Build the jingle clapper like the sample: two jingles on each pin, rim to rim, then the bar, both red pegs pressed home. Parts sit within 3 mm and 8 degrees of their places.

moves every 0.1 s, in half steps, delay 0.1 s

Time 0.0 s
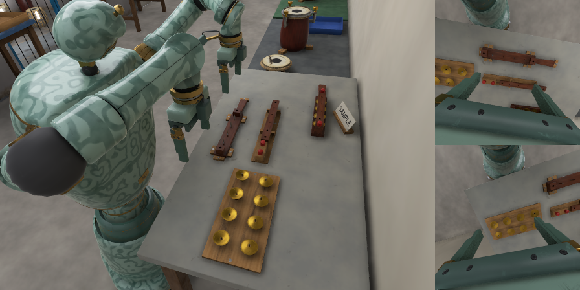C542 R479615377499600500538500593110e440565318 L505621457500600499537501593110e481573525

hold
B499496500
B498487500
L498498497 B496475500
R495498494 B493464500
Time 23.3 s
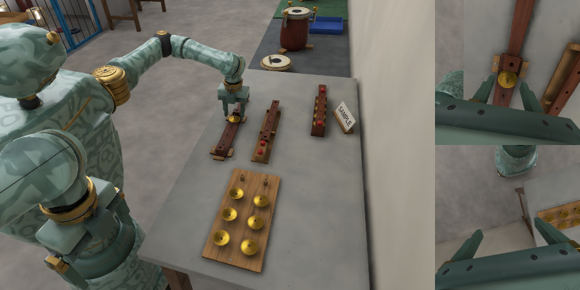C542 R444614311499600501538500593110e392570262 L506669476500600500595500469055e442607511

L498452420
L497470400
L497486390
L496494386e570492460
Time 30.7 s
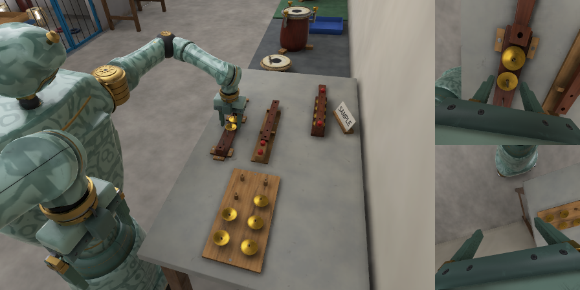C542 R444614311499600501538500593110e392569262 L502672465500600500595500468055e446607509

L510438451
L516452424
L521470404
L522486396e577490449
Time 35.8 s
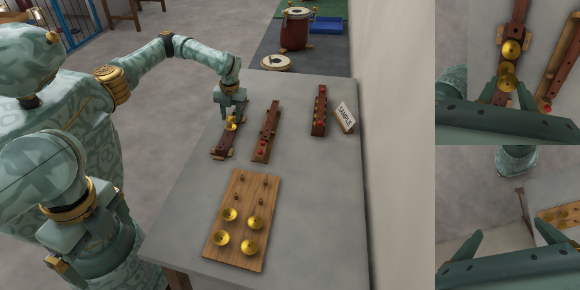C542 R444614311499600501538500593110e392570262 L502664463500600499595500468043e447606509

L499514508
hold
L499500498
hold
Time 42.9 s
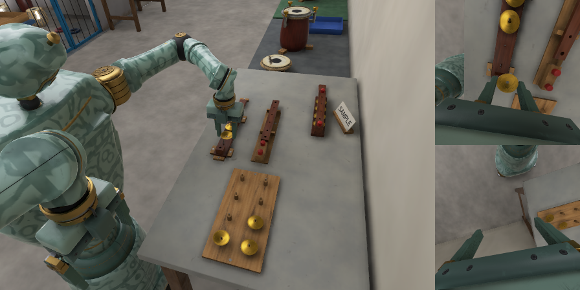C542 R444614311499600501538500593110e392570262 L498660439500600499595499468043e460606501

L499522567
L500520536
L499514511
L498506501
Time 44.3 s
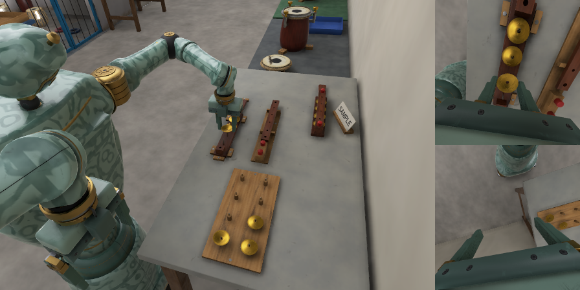C542 R444614311499600501538500593110e392570262 L499667453500600500595500468043e450607507

L498524501
L499526498
L500526500
L500516500
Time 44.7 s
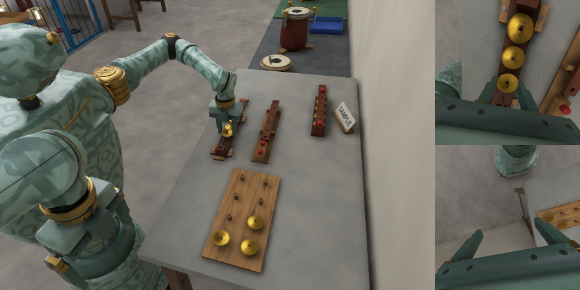C542 R444614311499600501538500593110e392570262 L499673453500600500595500468043e450608507

L498508501500500500512
hold
L500500500
hold
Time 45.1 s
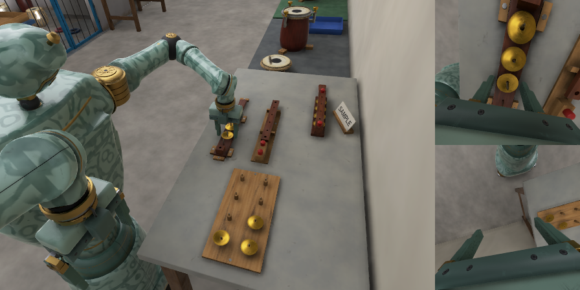C542 R444614311499600501538500593110e392570262 L499675453500600500595500468055e451608507

hold
hold
L497478500
L499456496
L505440473
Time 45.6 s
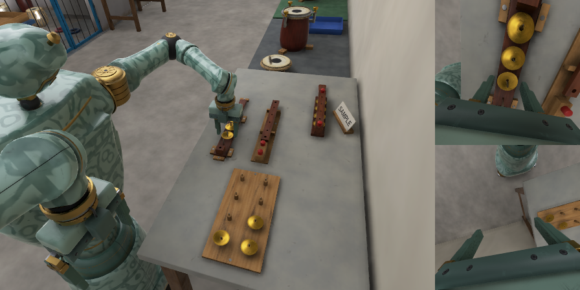C542 R444614311499600501538500593110e392570262 L499672453500600500595500468055e450608507

L511438446
L515452416e568486457
L518472397
L521484389
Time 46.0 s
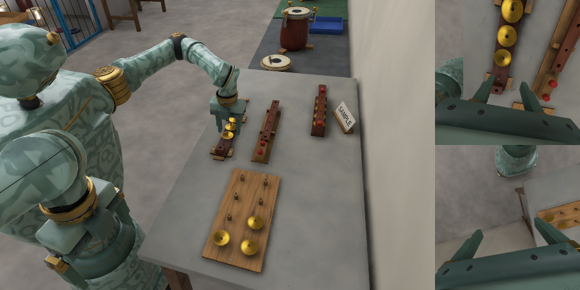C542 R444614311499600500538500593110e392570262 L501661440500600500595500468055e458606502

L520494387
L519498385
L519500385
L520500387
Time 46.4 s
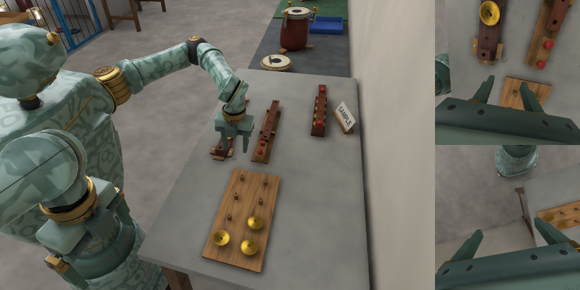C542 R444614311499600500538500593110e392570262 L505659415500600501595500468055e476604484

L520500387
L520500387
L520500387
L520504387
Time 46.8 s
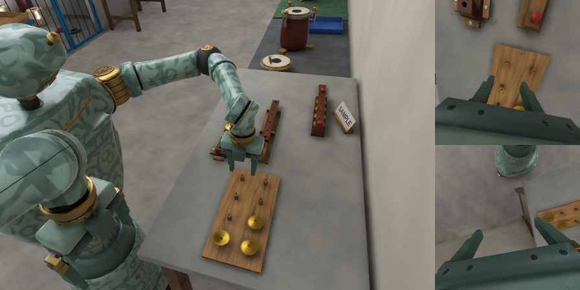C542 R444614311499600500538500593110e392570262 L509659391499600501595501468055e487603463

L520508390
L520520390
L519532398
L514546425
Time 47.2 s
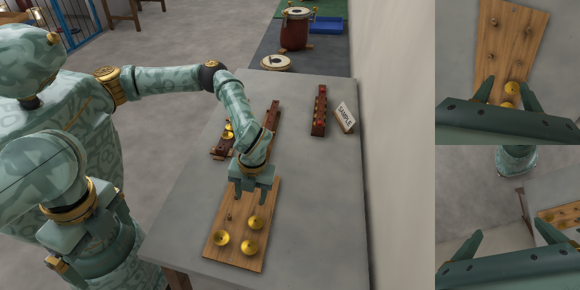C542 R444614311499600500538500593110e392570262 L513662367499600501595501468055e491604438

L509554457
L505546483
L503530498
L500514500
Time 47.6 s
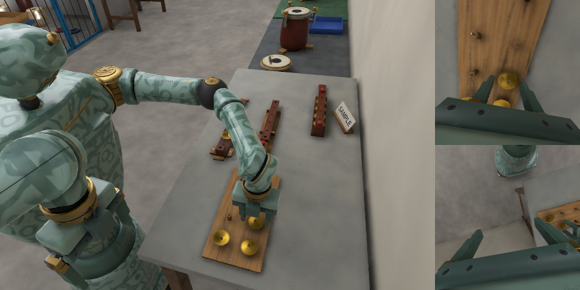C542 R444614311499600500538500593110e392570262 L515672358500600500595501468055e490611426

L498508501
hold
hold
hold
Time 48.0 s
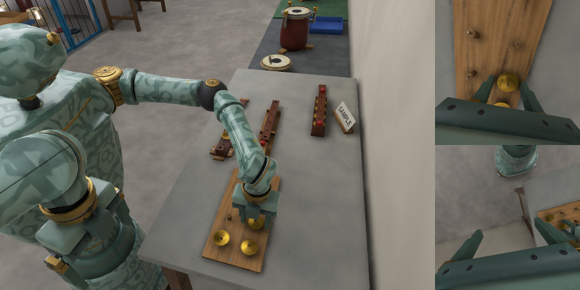C542 R444614311499600501538500593110e392570262 L515673358500600500595500468055e490612426

L500500500500500500481
hold
hold
L498498501
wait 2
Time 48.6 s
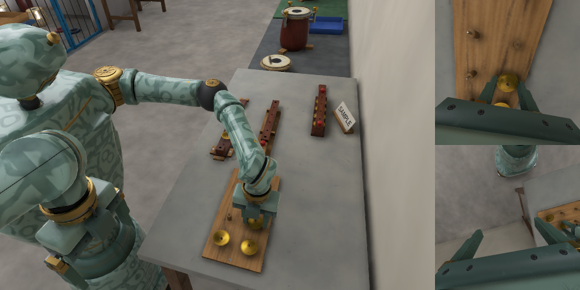C542 R444614311499600501538500593110e392570262 L515673358500600500595500468043e490612426

L500470500500500500490
L499444506
L492438532
L487448564500500500500e505460570
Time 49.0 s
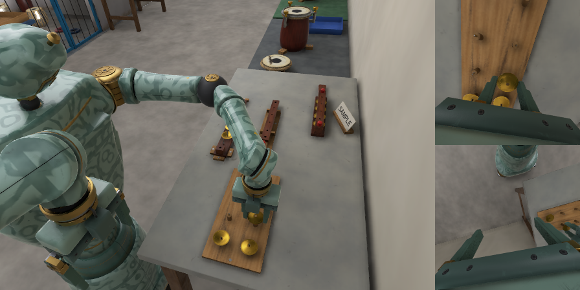C542 R444614311499600501538500593110e392570262 L515666359500600500595500468043e490609427

L484464589
L479480603
L477492610
L479496611
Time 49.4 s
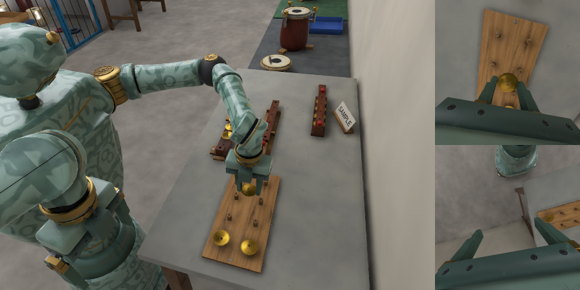C542 R444614311499600501538500593110e392570262 L511659378501600499595499468043e490603445

L479500611
L479500611
L477500613
L479500611
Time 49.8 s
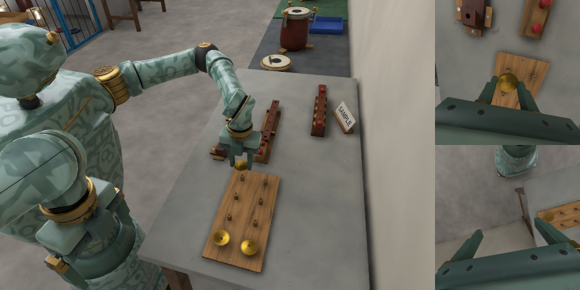C542 R444614311499600501538500593110e392570262 L508659402501600499595499468043e485603468

L479500611
L477500610
L477502610
L477504610
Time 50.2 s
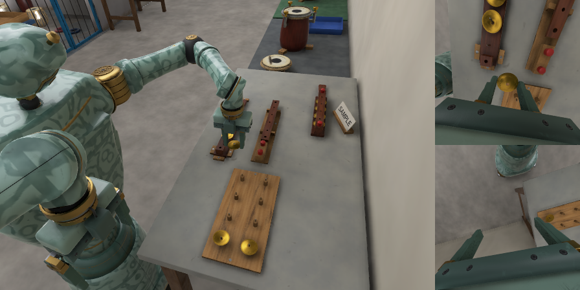C542 R444614311499600501538500593110e392570262 L503659425501600499595499468043e473604488

L479508611
L479514606
L483524582
L488532556
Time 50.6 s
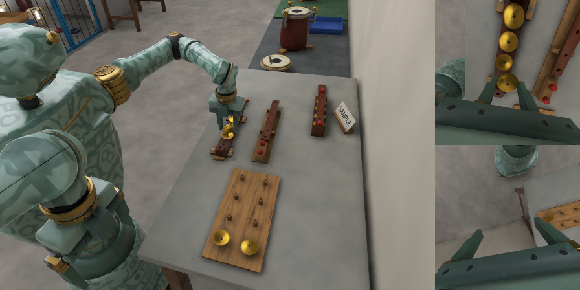C542 R444614311499600501538500593110e392570262 L499662448500600499595499468043e456606504

L494526528
L497516510
hold
L500502500
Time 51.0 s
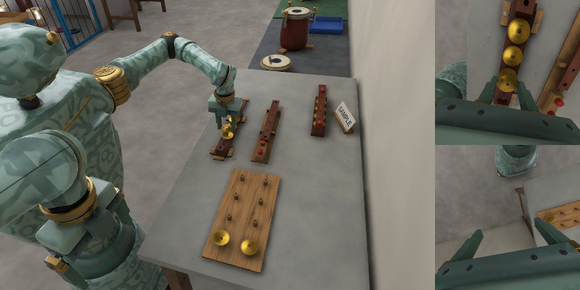C542 R444614311499600501538500593110e392570262 L498667453500600500595500468043e450607507

hold
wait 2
L499504498
L500508497
L499514498
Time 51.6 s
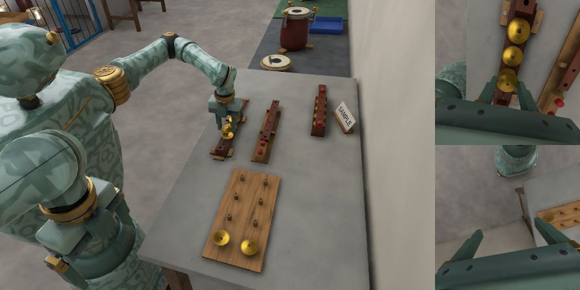C542 R444614311499600501538500593110e392570262 L498667453500600500595500468043e450607507

L500518500
L500520500
L498522501
L497516500
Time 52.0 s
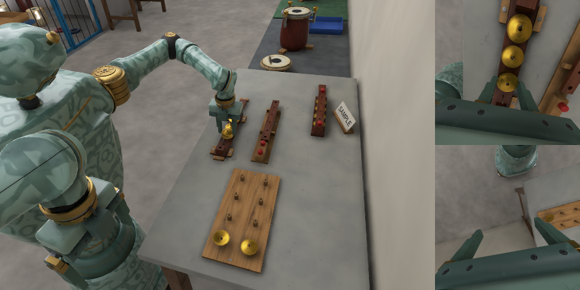C542 R444614311499600501538500593110e392570262 L499671453500600500595500468043e451607507

L500508500500500500512
hold
hold
hold
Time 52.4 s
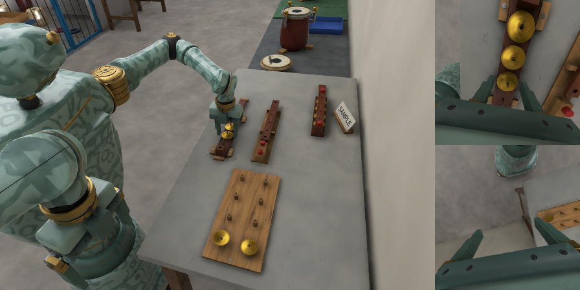C542 R444614311499600501538500593110e392570262 L499674453500600500595500468055e451608507

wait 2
L498482501
L499464496
L498446471
L495440445
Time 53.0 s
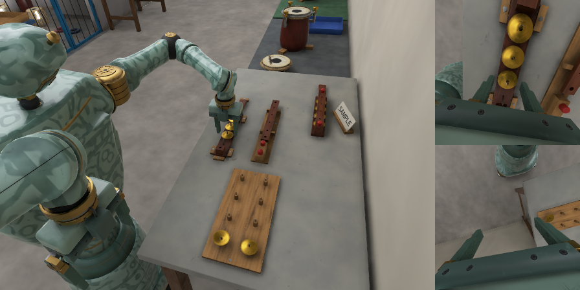C542 R444614311499600501538500593110e392570262 L499670453500600500595500468055e450607507

L495452420
L495470400e570486453
L494486390
L493492388
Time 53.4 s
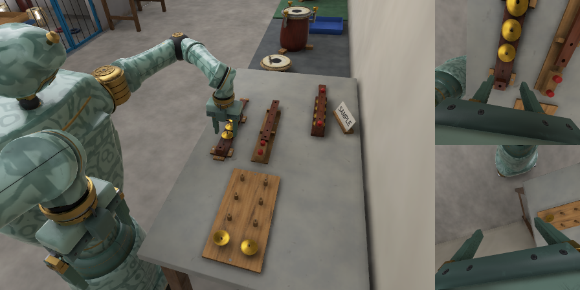C542 R444614311499600500538500593110e392570262 L497660437500600500595500468055e461606499

L490498388
L492498389
L493500388
L493500388
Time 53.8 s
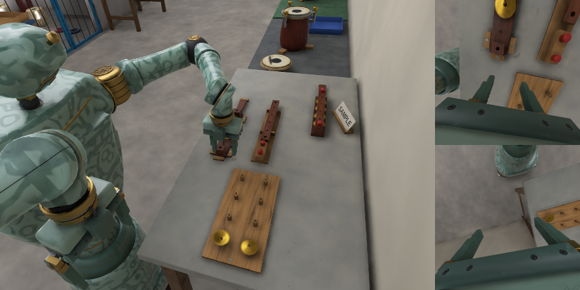C542 R444614311499600500538500593110e392570262 L496659413500600501595501468055e477603482

L493500388
L493498388
L493498388
L493500388
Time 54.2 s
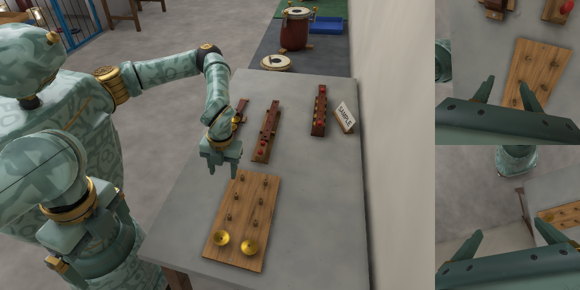C542 R444614311499600500538500593110e392570262 L494659388499600501595501468055e487602460

L495502387
L496506388
L496514391
L495522397
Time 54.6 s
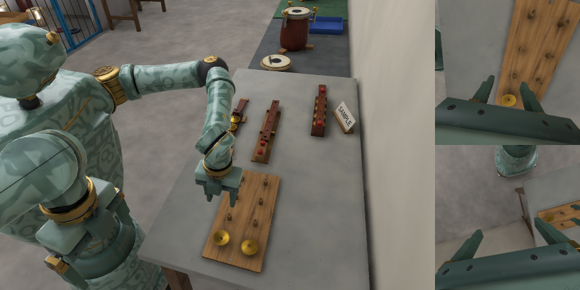C542 R444614311499600500538500593110e392570262 L492660364499600501595501468055e491601436

L496536421
L497544451
L500538477
L501526494
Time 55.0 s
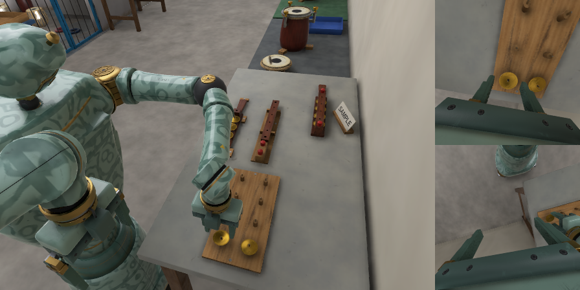C542 R444614310499600501538500593110e392570262 L491667347499600501595501468055e488606419

L501516502
L501508502499500498500
hold
L498502501
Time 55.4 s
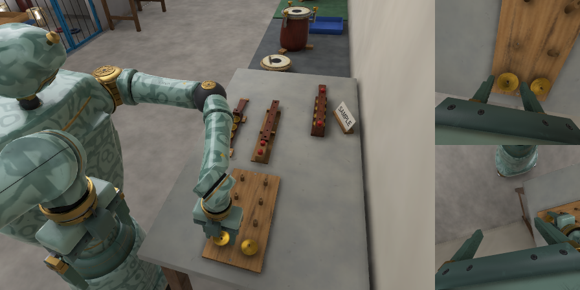C542 R444614311499600501538500593110e392570262 L491671346500600500595500468055e488609418

hold
hold
hold
L500498500500500500481
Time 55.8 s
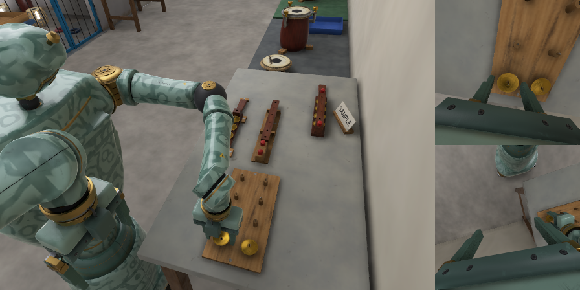C542 R444614311499600501538500593110e392570262 L491671346500600500595500468055e488609418

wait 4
L498498501500500500490
hold
hold
L500474500
L499448506
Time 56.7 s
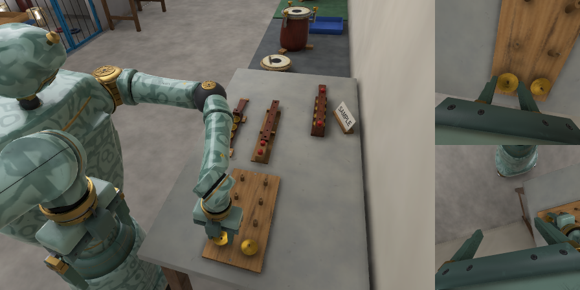C542 R444614311499600501538500593110e392570262 L491671346500600500595500468043e488609418

L499444534
L501456568
L504474592
L502486603
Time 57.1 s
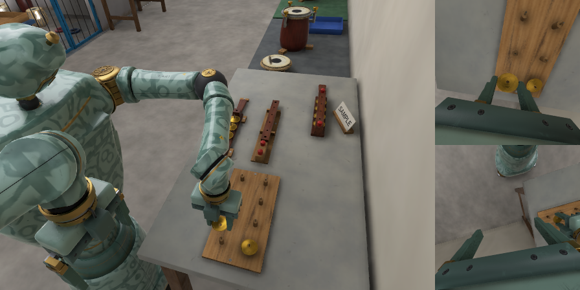C542 R444614310499600501538500593110e392570262 L491661353501600500595499468043e490602426

L502494608
L500496610
L500498610
L502500608
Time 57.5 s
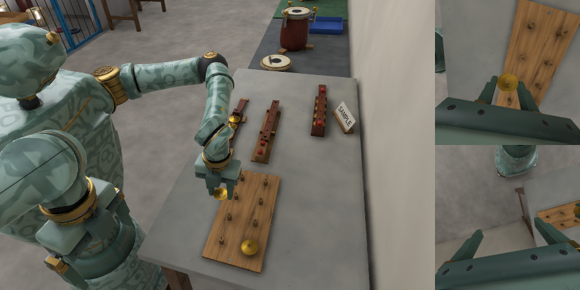C542 R444614311499600501538500593110e392570262 L492659376500600500595499468043e490601448

L503500610
L503500610
L502500608
L502500608
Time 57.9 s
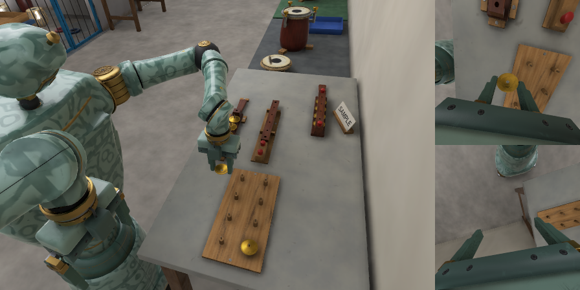C542 R444614311499600501538500593110e392570262 L493659399500600500595499468043e484602471

L500500610
L502502608
L502504608
L502510606
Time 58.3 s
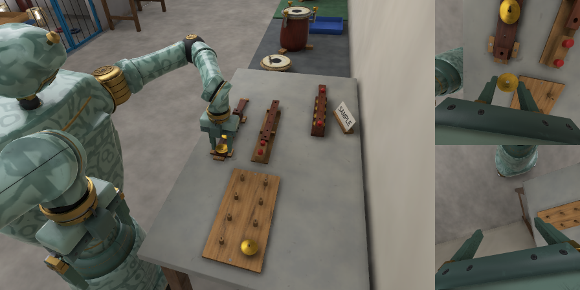C542 R444614311499600501538500593110e392570262 L494659421500600500595500468043e471604491

L501518586
L500522561
L500518533
L502512512
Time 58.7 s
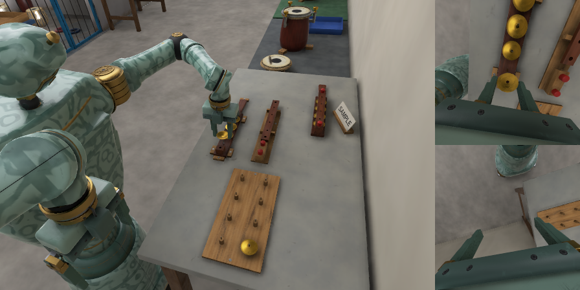C542 R444614311499600501538500593110e392570262 L494663440500600500595500468043e458606502

L500506500
hold
hold
hold
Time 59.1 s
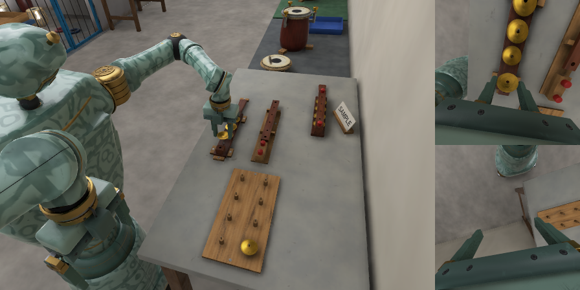C542 R444614311499600501538500593110e392570262 L495665441500600500595500468043e457607503

hold
L498504501
L498510501
L498516501
L498518501
